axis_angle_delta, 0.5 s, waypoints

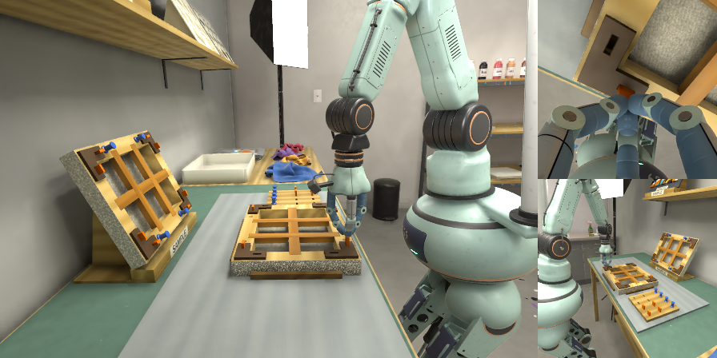R 283 171 96, 0 0 -100, -2 -100 0, 0, tips 0 -8 147, 8 4 147, -7 4 148. Base. Camera 417 848 398, 5 -97 -26, -100 -5 -4

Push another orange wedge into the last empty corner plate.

position: 0.0 -0.1 -2.3; rotation: 0.10 0.11 0.99 0.5; gripper: 0.1; thumb: 0.0 1.3 -0.7; index: -1.6 -1.0 -1.0; middle: 1.7 -1.0 -1.1
base: 0.0 0.0 0.0
